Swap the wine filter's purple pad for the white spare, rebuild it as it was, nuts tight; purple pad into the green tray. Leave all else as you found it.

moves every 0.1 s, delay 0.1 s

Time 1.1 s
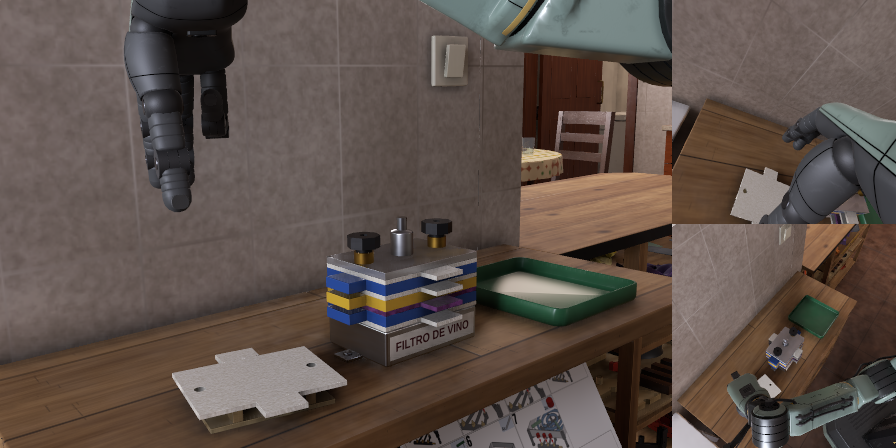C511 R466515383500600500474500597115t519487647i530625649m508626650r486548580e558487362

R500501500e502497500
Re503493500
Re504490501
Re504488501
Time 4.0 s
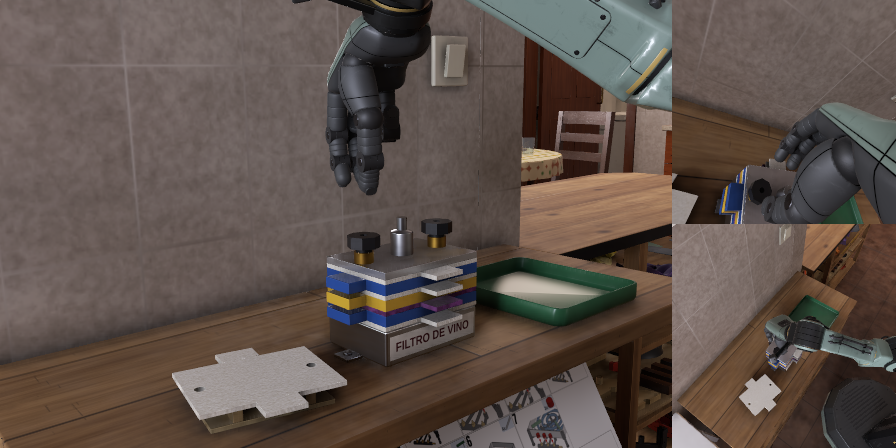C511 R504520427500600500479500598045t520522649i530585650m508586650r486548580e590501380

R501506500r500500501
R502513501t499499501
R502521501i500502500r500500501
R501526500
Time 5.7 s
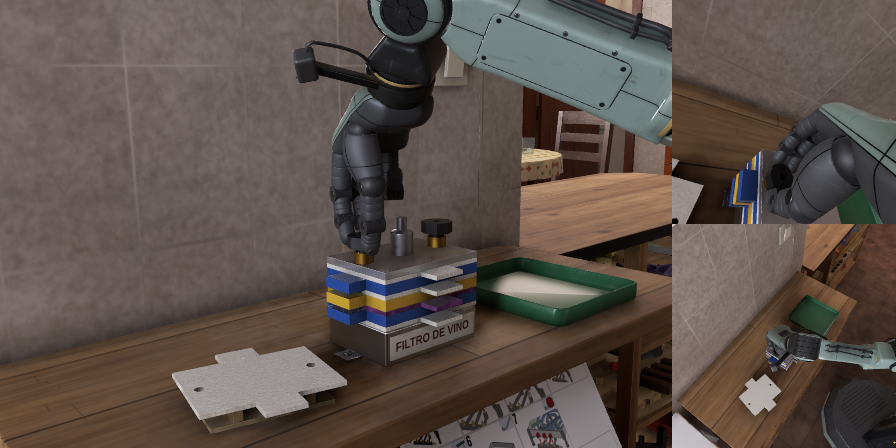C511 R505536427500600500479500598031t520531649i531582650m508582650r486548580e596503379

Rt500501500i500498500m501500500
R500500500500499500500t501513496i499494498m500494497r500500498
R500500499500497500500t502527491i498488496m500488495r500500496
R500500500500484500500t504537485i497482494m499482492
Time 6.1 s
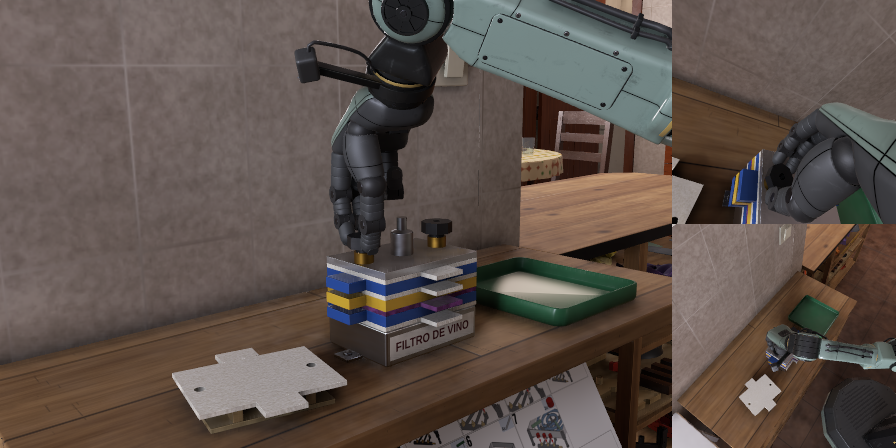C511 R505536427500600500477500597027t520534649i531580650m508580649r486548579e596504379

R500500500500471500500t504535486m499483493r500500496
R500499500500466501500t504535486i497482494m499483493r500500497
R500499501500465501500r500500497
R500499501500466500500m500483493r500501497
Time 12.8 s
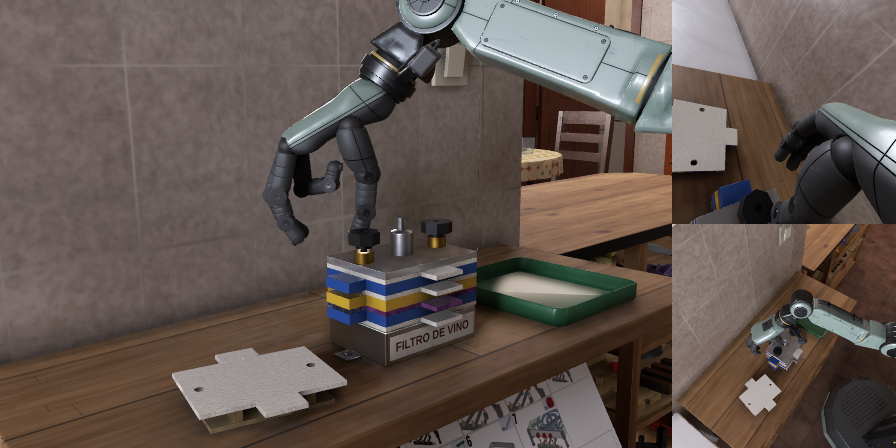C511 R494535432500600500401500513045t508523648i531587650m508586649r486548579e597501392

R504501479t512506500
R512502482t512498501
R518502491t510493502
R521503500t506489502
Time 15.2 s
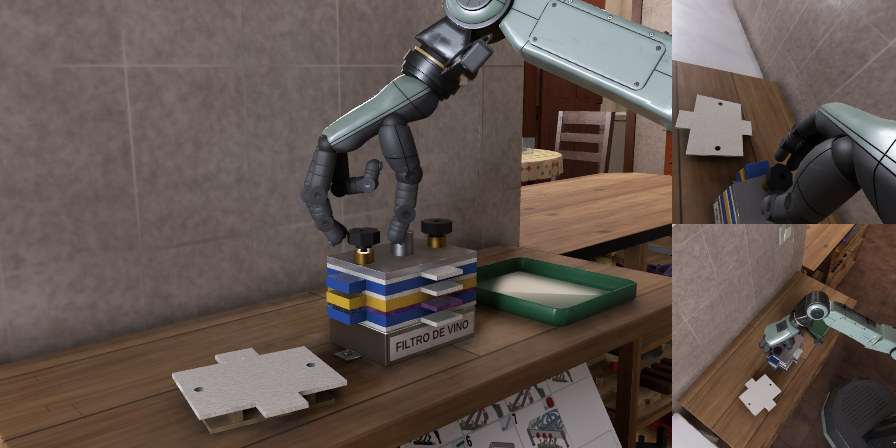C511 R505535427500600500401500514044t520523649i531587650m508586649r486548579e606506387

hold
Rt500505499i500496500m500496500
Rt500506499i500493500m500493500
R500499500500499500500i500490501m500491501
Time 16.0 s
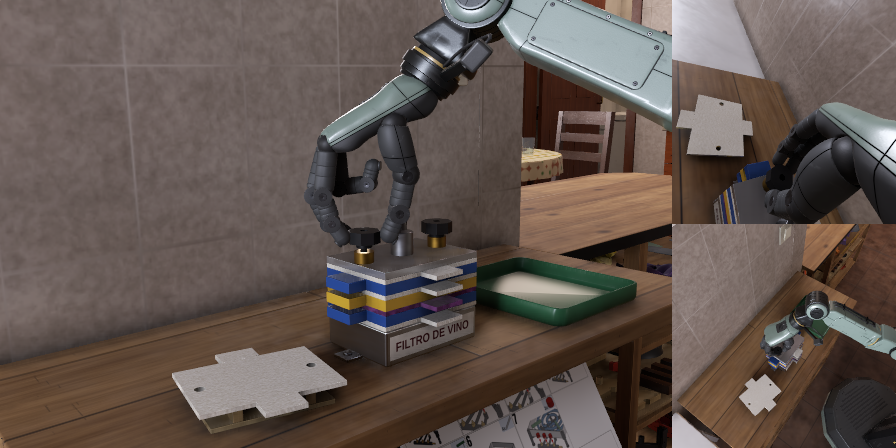C511 R505535427500600500401500512031t519529648i531579650m508580650r486548579e606506387

R500500500500472500500t503531490i498485495m499485494r500500496
R500500501499469500500t503525492i498486496m499487495
R500498501499481500500t503527491i498485495m500486494r500500497
R500496500500494500500t503530489i498483494m500484493r500500497
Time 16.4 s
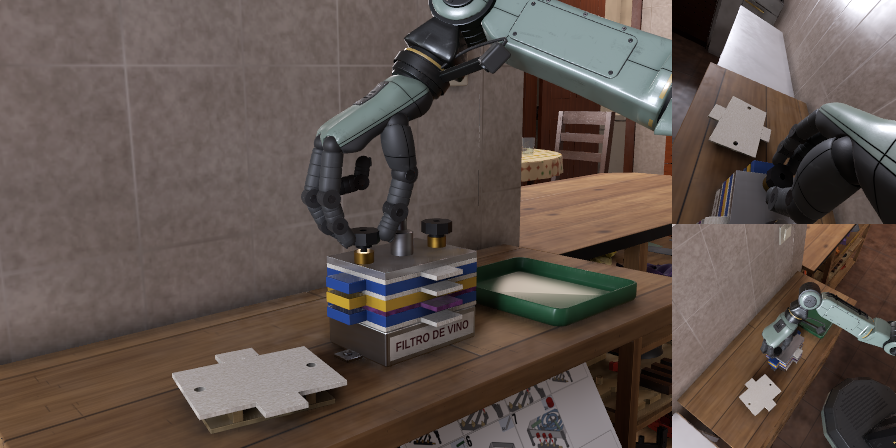C511 R505535428500600500403500476026t520533648i531578650m508578650r486548576e602503392

Rt503531489r500500497
Rt503530490m499485494r500501497
Rt503528490i497485495m499486494r500501497
Rt502527491m499487494r500501497
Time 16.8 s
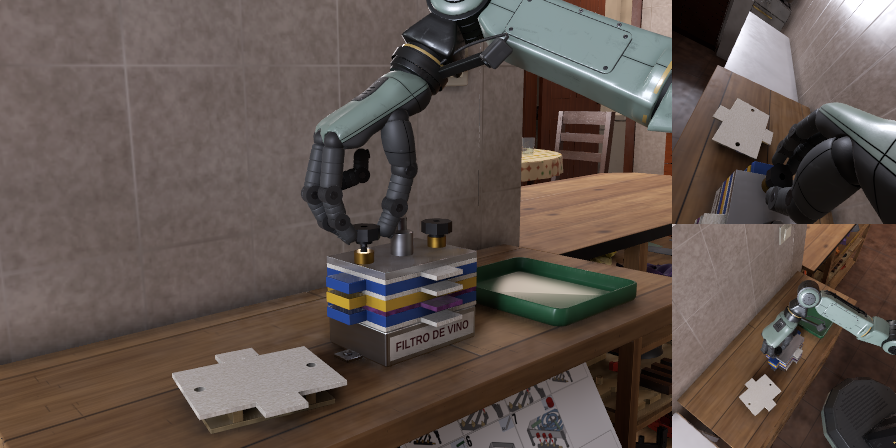C511 R505534427500600500403500474026t520533648i531578649m508577649r486549572e601503393

R500498500t502524492i498487496m499488495r500501497
R500490500t502523493m499489496
R499480500i498488496r500501498
R497474501500502500500r500502499
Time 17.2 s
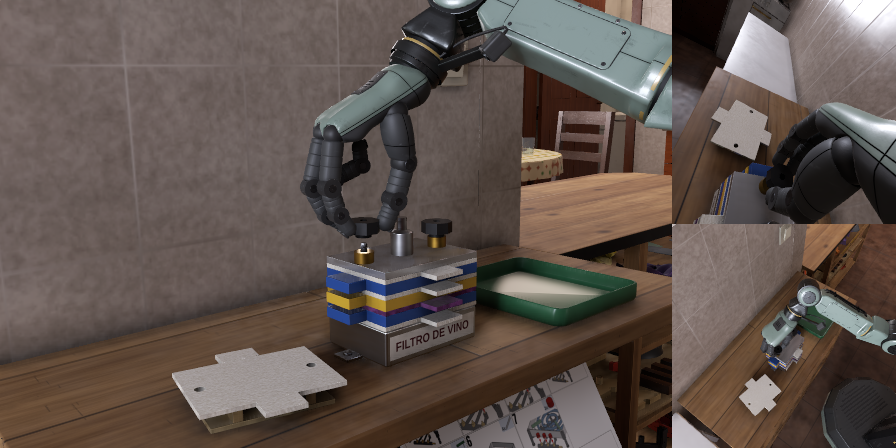C511 R505531427500600500403500474026t520533648i531578650m507577649r486550568e600502394

R491476503500505500500
R480491506500511500500i499487496
R472509508500517499500t502524492i499486496m500488495
R469519508500519500500t502525492
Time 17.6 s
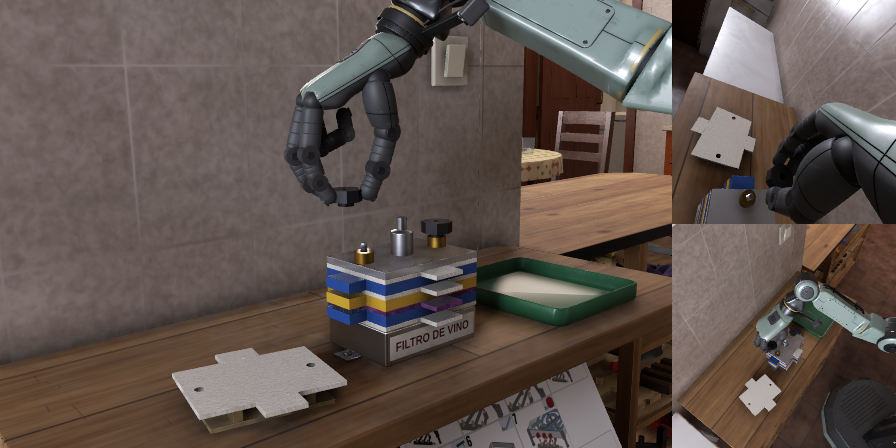C511 R499525430500600500401500487026t520533648i531578650m507577649r486552567e596500396

R468523508500519501500
R468526508500518501500t502526492m500487495
R468529509501518501500i498485496
R469534509501519501500
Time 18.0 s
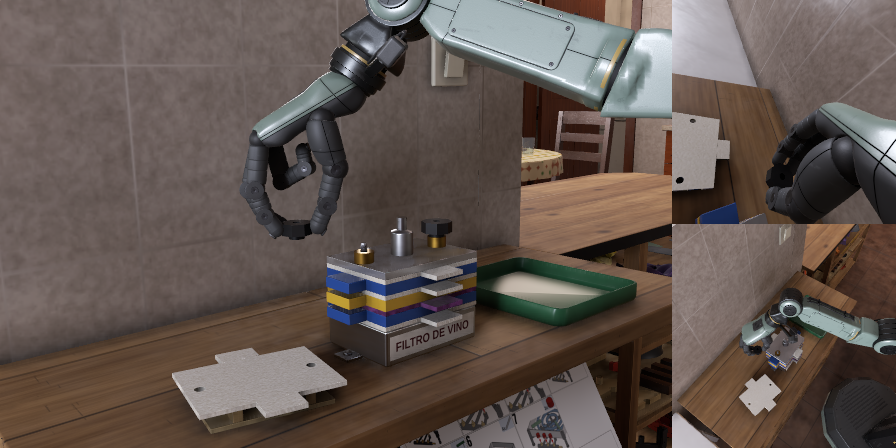C511 R485535434501600499401501515026t520533648i531578650m508577649r486552568e590497395

R469537508501519501500
R473536507501516501500t501525492i497486495m499488495
R477533506501514501500
R481532506501512501500t501523493i498488496m500489496
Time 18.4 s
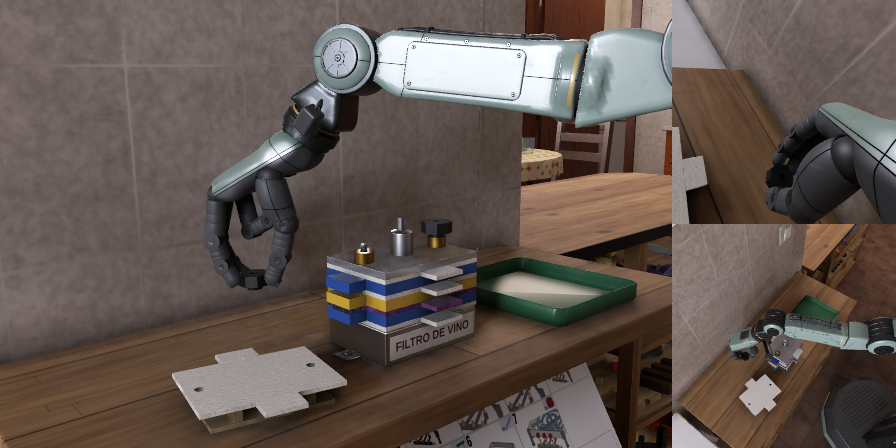C511 R471552438501600499409501542026t519533648i530578650m507577649r486552568e579490395

R487532503501508501500i499487496m500489495
R493528501501505501500t502524492m500488495
R497520501i498487496
R500511500
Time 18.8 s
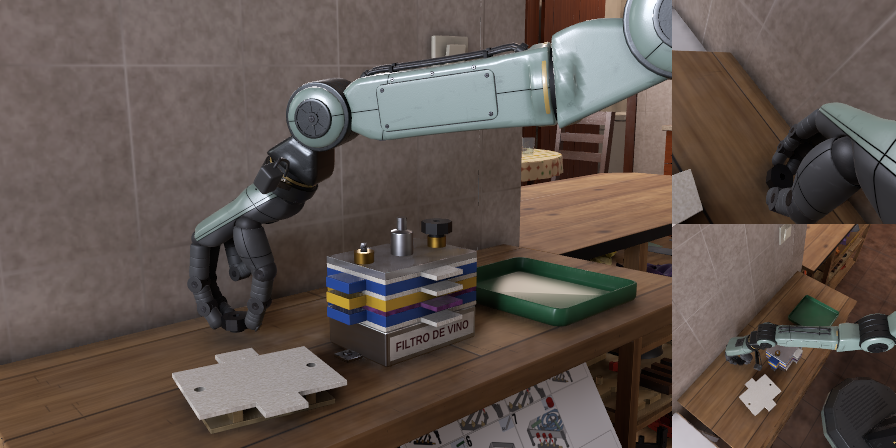C511 R467563440501600499413501550026t519533648i531577650m508578649r486552568e573486396

R501504500t502526492
Ri498486496
Rt503526492m500487495
hold
Rt501516496i499491497m500492497
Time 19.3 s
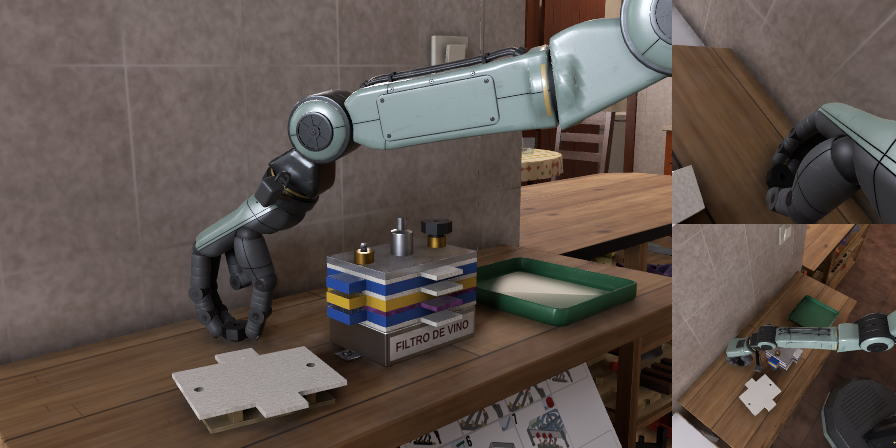C511 R467565440500600500413500550026t519533648i531578650m508578649r486552568e572485396

Rt500503500i500499500m499499500
Rt499500500i500501500m499500500
Rt500500499m500501500
Ri500501500m500501500
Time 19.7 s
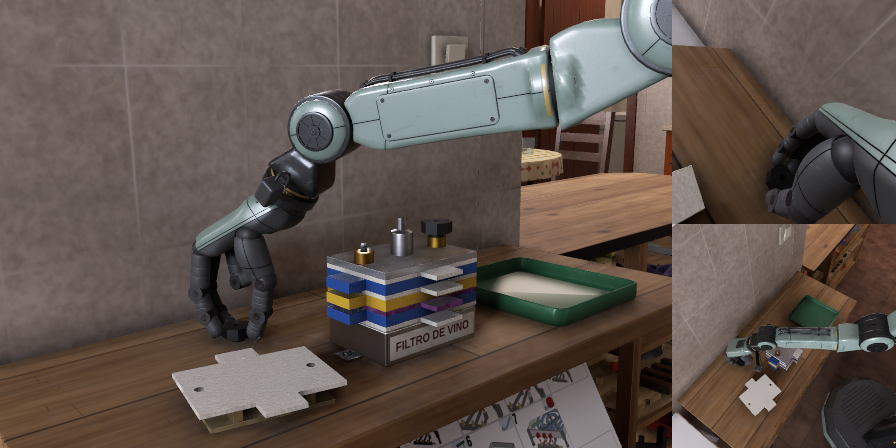C511 R468565440500600500413500550030t519530648i531579650m508579650r486552568e573485396

Rt500500499i500501500m500501500
Rt500497500i499504500m500504500
Rt500492501i499509500m500510500r500498505
Rt501492501r500499506
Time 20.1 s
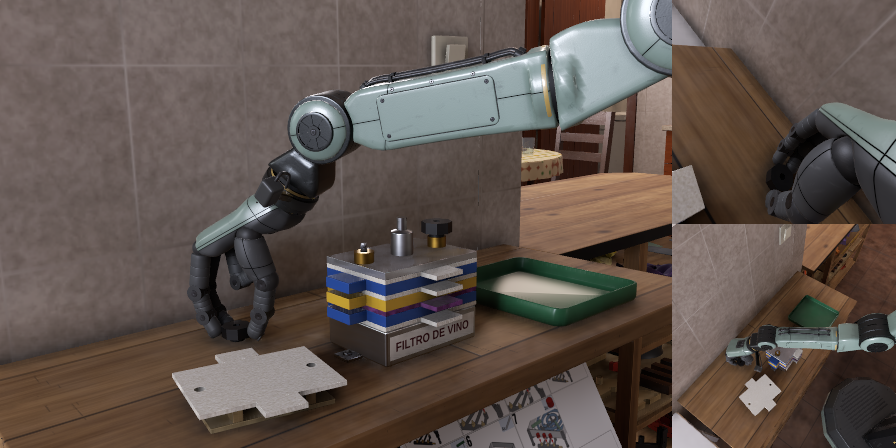C511 R468565440500600500413500550037t519527648i530583650m508584650r486552568e573485396

Rt501496501i500505500m500505500r500499506
Rr500499506
Rr500498505
R500497500r500498505
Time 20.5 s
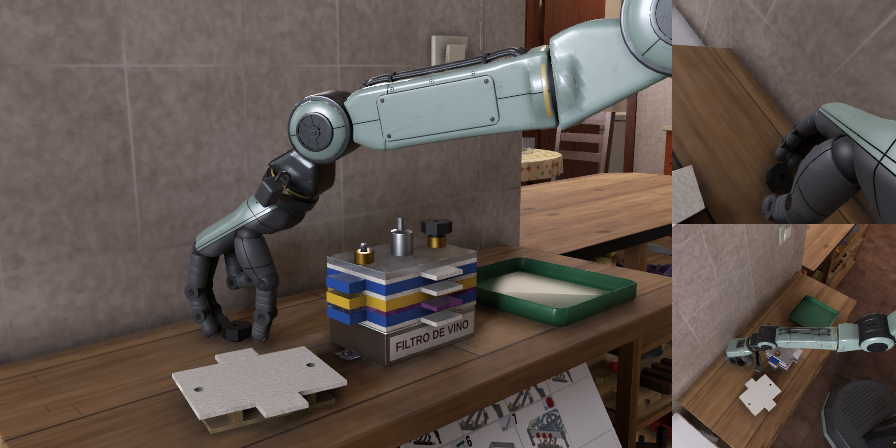C511 R468565440500600500413500550046t519523649i530588650m508589650r487550576e573485396

R500489500
R500481500
R502474500
R506470500500502500500
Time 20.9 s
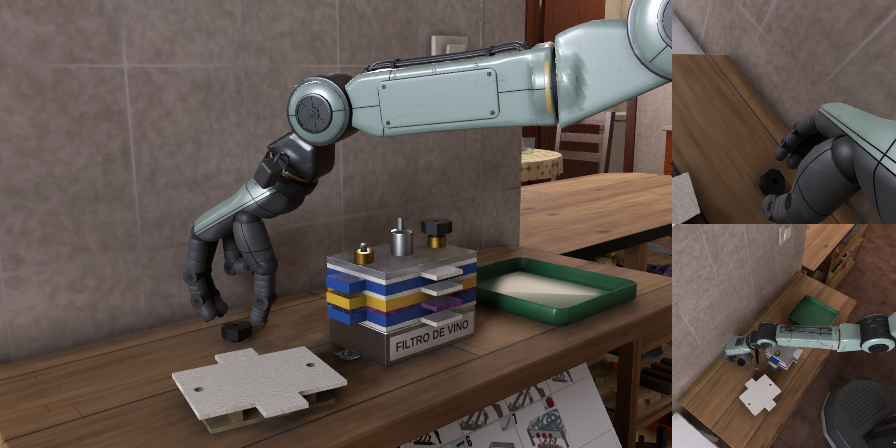C511 R468557440500600500413500550046t520523649i530588650m508589650r486548580e575487395

R513469502500506500500
R520469502500508499500
R526468503500510499500
R530468504500512500500
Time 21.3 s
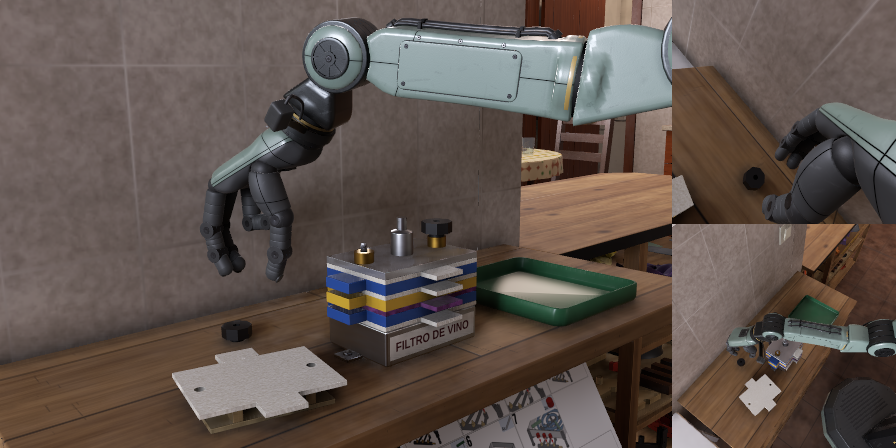C511 R476543440499600500420499560046t520523649i530588650m508589650r486548580e582494392

R535468504500514499500
R539469505500516499500
R541472505500517499500
R542476505499517499500
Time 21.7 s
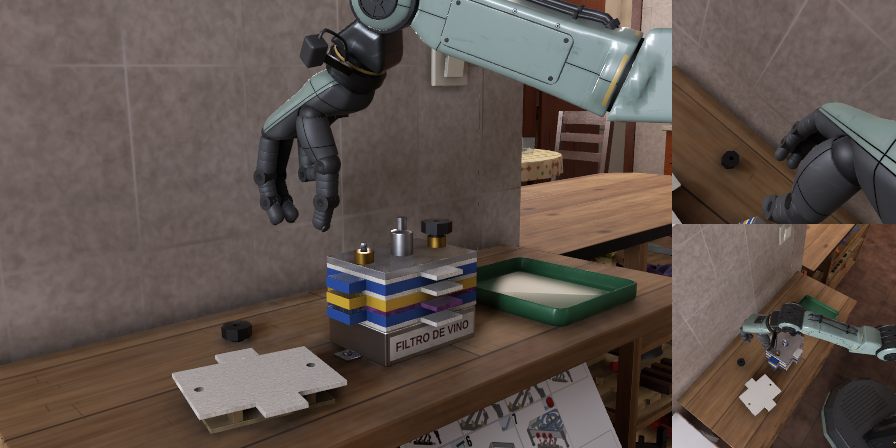C511 R490531441499600500433499574046t520523649i530588650m508589650r486548580e589498389

R543481506499518498500
R544488506500518498500
R544494506500518499500
R544499506500518499500
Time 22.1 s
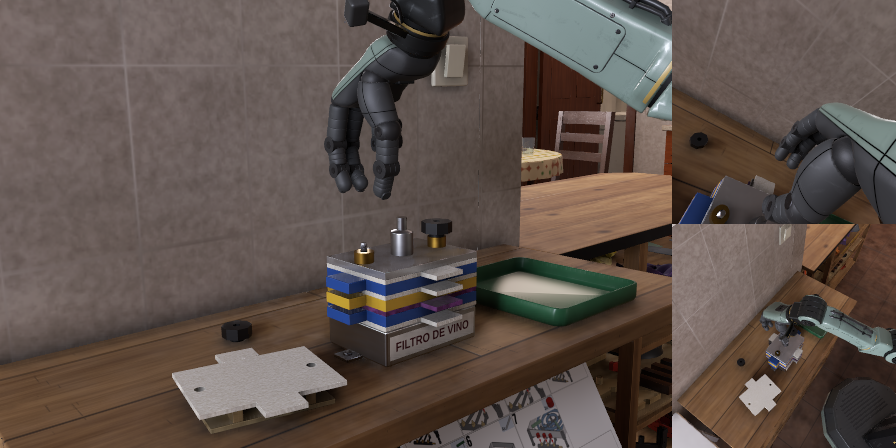C511 R509524443499600500455499589046t520523649i530588650m508589650r486548580e597503386

R541506506500517498500
R536513505500515498500
R524521503500510499500
R510527501
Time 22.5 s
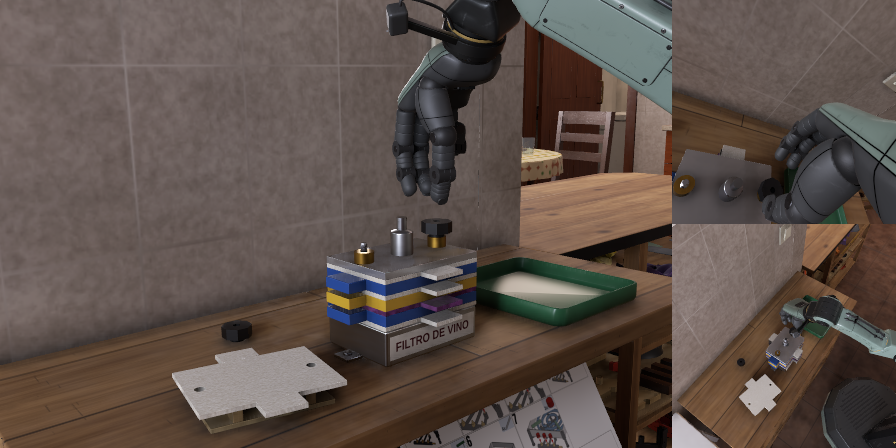C511 R527528444499600500478500598046t520523649i530588650m508589650r486548580e609508382

R502524501
R500516501
R500508500
hold
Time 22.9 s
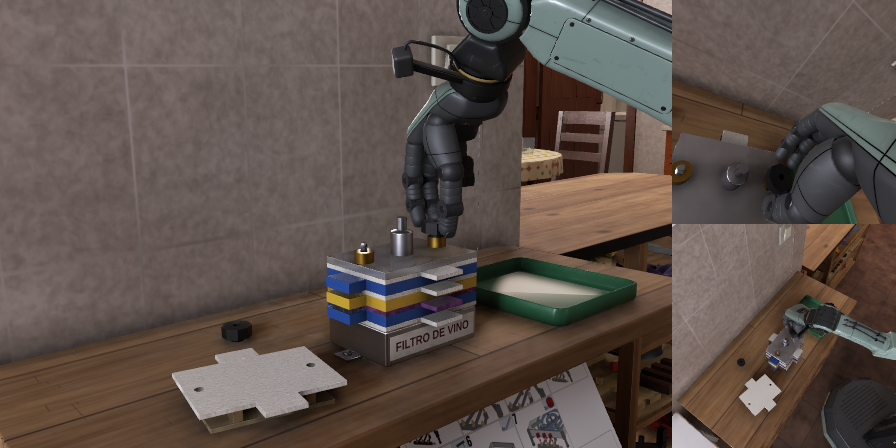C511 R527536444500600500479500598046t520523649i530588650m508589650r486548580e611508381

R500500500
hold
Rt500501500i500499500m500499500
Rt500505500i500496500m500496500
Ri500495500m500495500
Rt500505500i500495500m500495500
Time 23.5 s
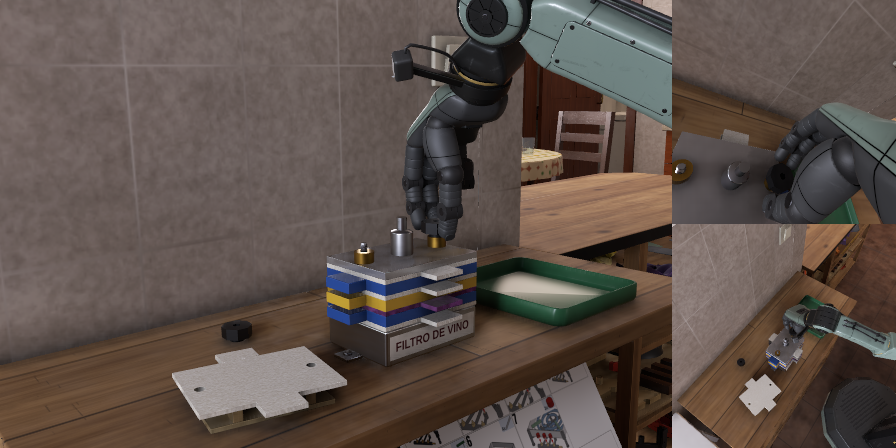C511 R527536444500600500479500598041t520526649i530586650m508587650r486548580e611508381

R500500500500499500500t500504500i500495500m500495500
Rt500504500i500495500m500495500
Rt500504500i500495500m500495500
Rt500505500i500499500m500499500
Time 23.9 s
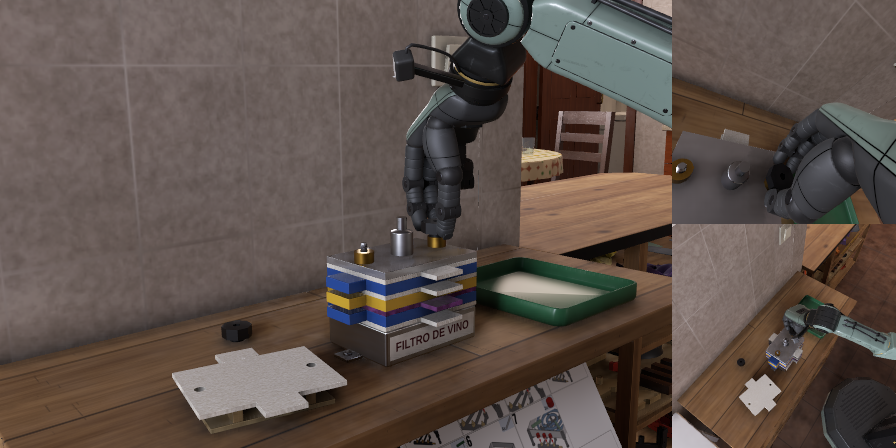C511 R527536444500600500478500598031t520531649i531581650m508581650r486548580e611508381

R500500499500499500500t500501499i500498499m500498499
R500500499500488500500t501515496i499491498m500492497r500500498
R501500500500475500500t502528490i498484495m500485494r500500496
R501499500500468500500t503532489i498482495m500483493
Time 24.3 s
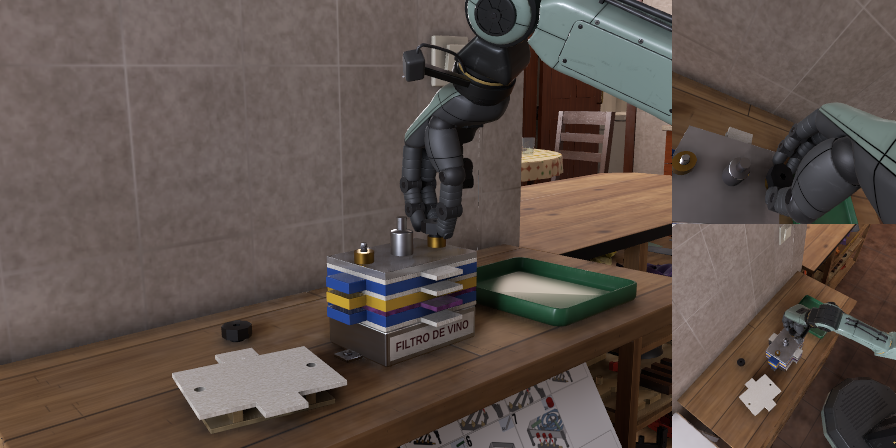C511 R527536444500600500465500594027t520533648i531579650m508580650r486548579e613509381

R501499500500466500500t503534487i498483494m499483492r500500496
R500499500500466501500t502534487i497482494m499482492r500500497
R500499500500466501500r500500497
R500499500500468500500r500501497
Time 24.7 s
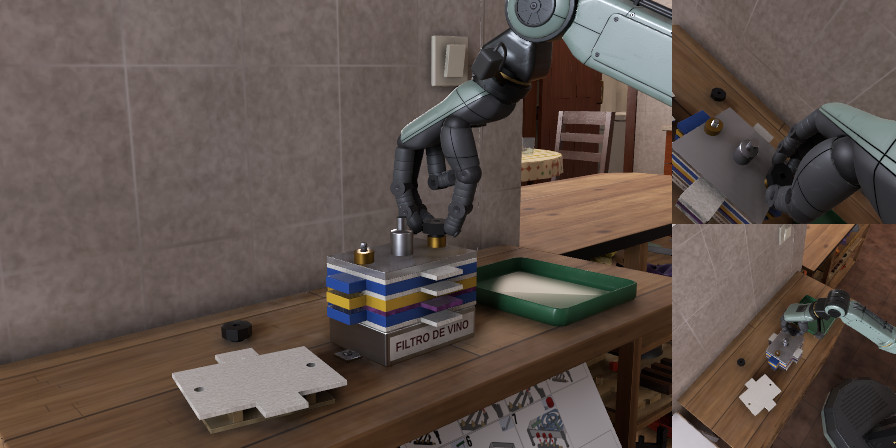C511 R528536444500600500424500564024t521535648i531578650m507579649r487548574e618510381

R500499501500480500500
R500499501500493501500r500501497
hold
Rm500483493r500501497
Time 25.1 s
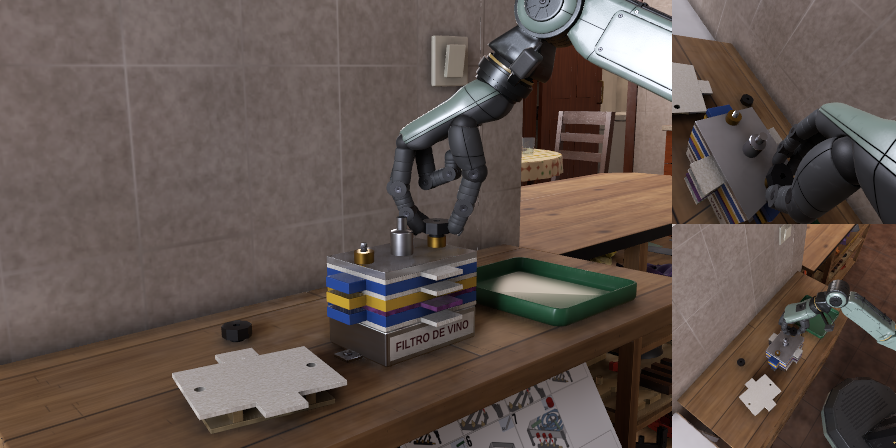C511 R528536444500600500410500543024t521535648i531578650m507579649r486550570e619510384

hold
R500499500500500500500
Rt501520494i499490497m500490496
Rt500502500i500499500m500499500r500500501
R500499500500499500500t500499500i500501500m500501500
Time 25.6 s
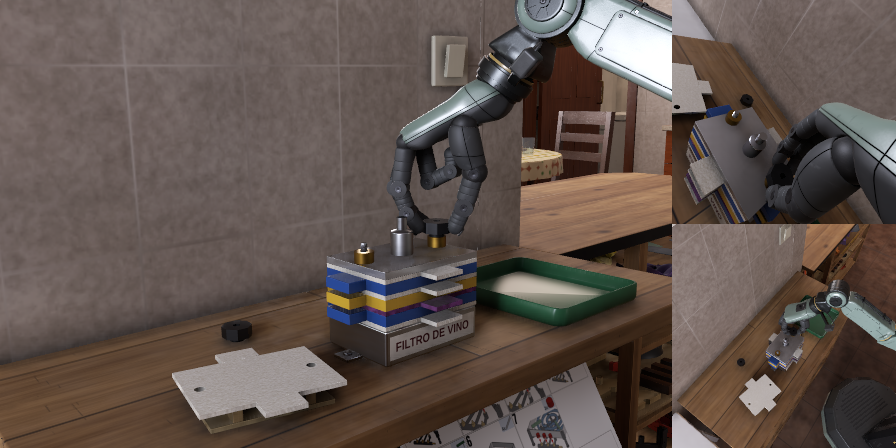C511 R528536444500600500410500544025t521534648i531578650m507579649r486550568e619510384

hold
R497500505t500500499i499501499m500501499
R492501515500501500500t500500499i500501500
R487501520t499498499i500505500m500504500
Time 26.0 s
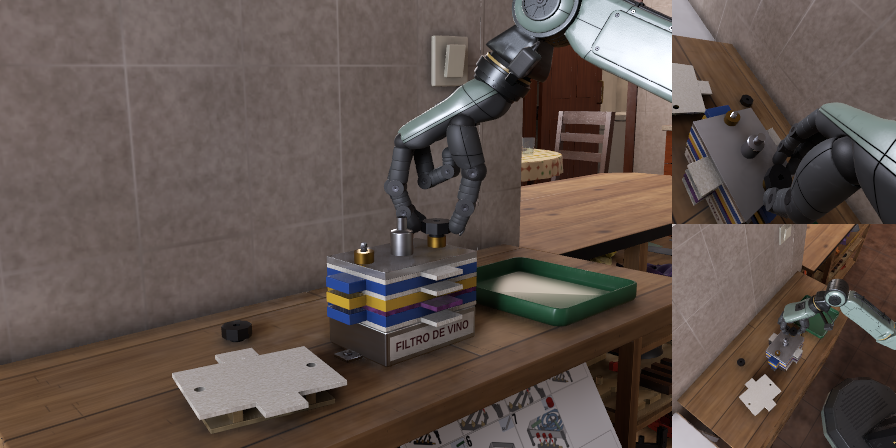C511 R526536447500600500410500543036t522526649i531580649m507581649r486550569e617509386

R483501519t497500499i500506500m500506500r500498505
R481501512t498505499i500505500m501504500r500499507
R480500502t502509499m501502500r500499507
R482499492t504510500m501501501r500500506
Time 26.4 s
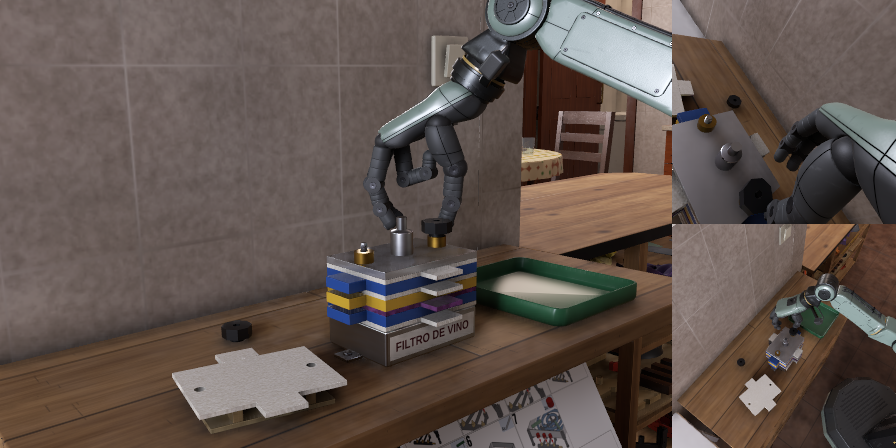C511 R521536453500600500410500544047t514520648i531585650m508586649r486549574e612507390

R486499484t508509500
R493501480t511505501
R503502479t511498502
R511502482t508493502
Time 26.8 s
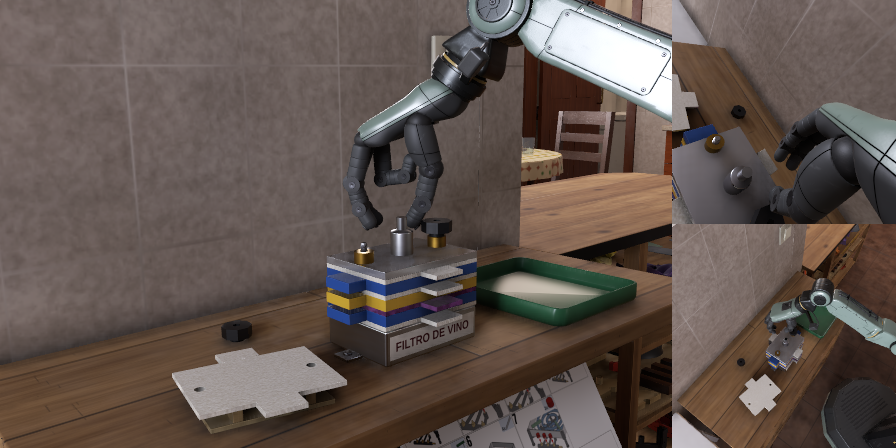C511 R516536448500600500410500543031t519536647i531586650m508587650r486549579e609506390

R517502489t504490502
R519503498t500489502r500500501
R518502506t496489502
R514502513t493490501
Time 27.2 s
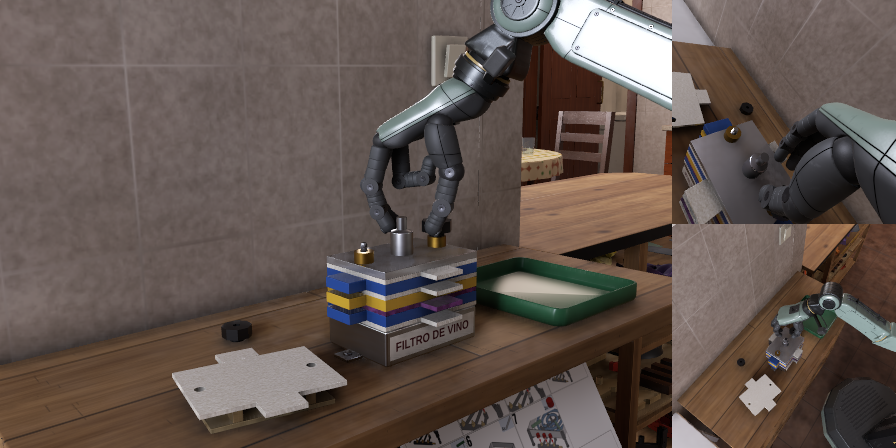C511 R522536444499600500410499544038t529529649i531586650m508587650r486549580e614508386

R507501518
R499501519t490500499
R491500517t490505499
R485500511t492510499
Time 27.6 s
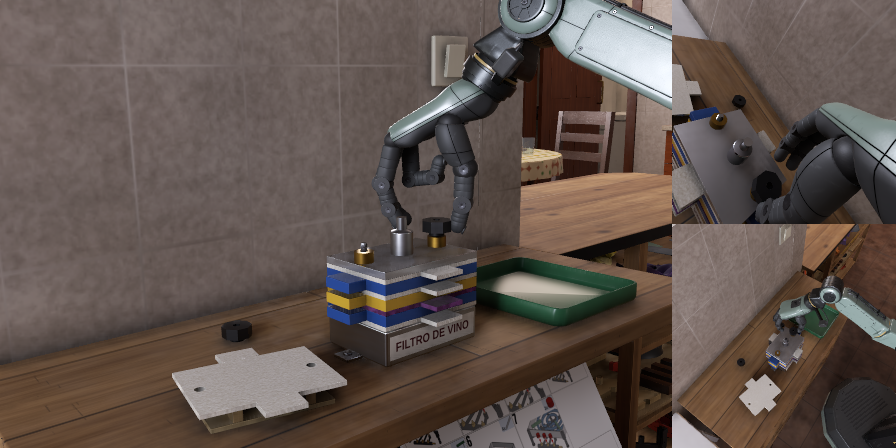C511 R524536450500600500410500544053t521515650i531586650m508587650r486549580e615508388

R481500502t497512499
R482500493t502513499
R486500486t507512499
R493500481t511508500
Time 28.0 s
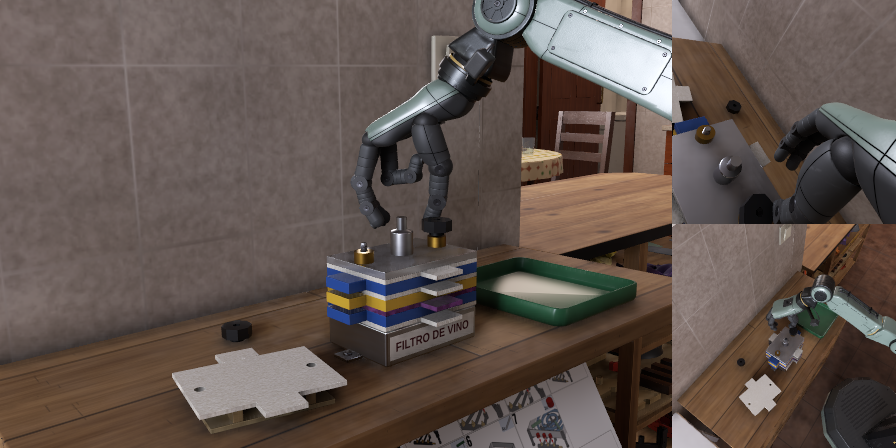C511 R517536452500600500410500543040t509527647i531586650m508587650r486549580e610506391

R502502478t511501501
R511502482t510495502
R517502489t507490502
R520503498t503488502
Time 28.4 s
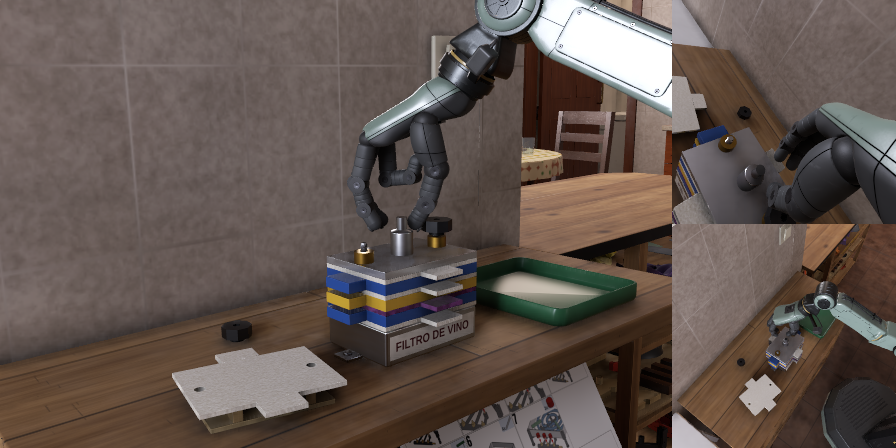C511 R518535444500600500410499543030t523537647i531586650m508587650r486549580e611507387

R519503506t498487502
R514502513t494488502
R508501519t491491501
R500501520t490498500
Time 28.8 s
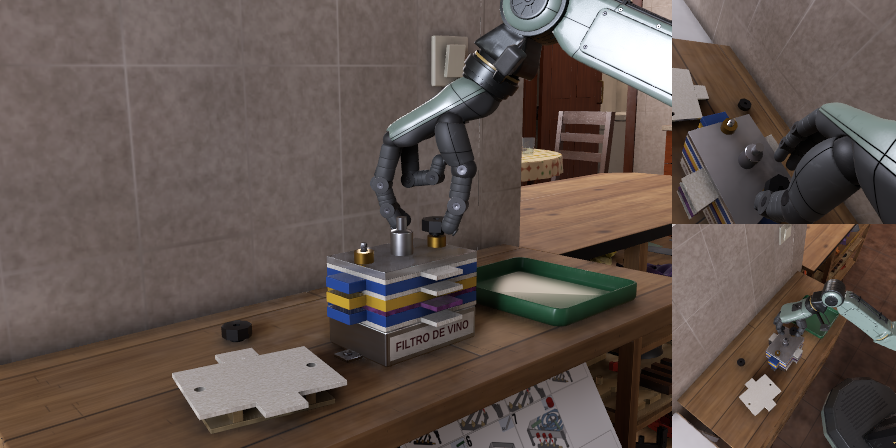C511 R524535446500600500410500544047t528520649i531586650m508587650r486549580e616509386

R490501517t489504499
R484500510t492509499
R481500502t496512499
R482500493t502513499
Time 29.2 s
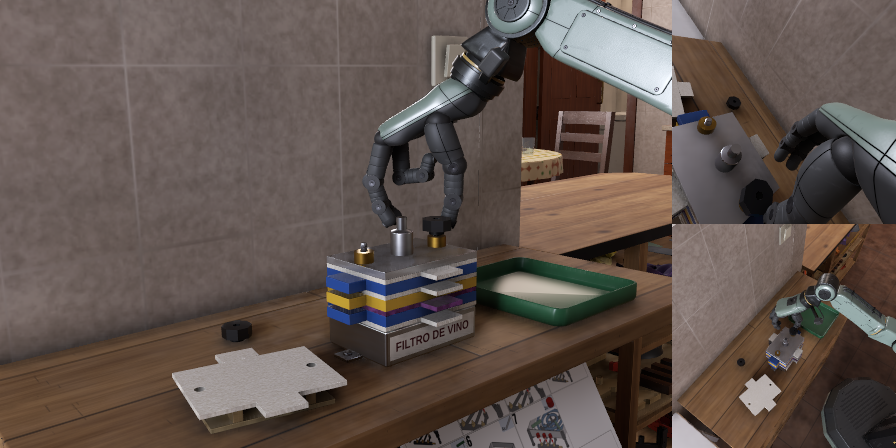C511 R521536453500600500410500544050t513517649i531586650m508587650r486549580e612507390

R486499486t506512500
R494500481t511508500
R502502478t512501501
R511503482t511495502
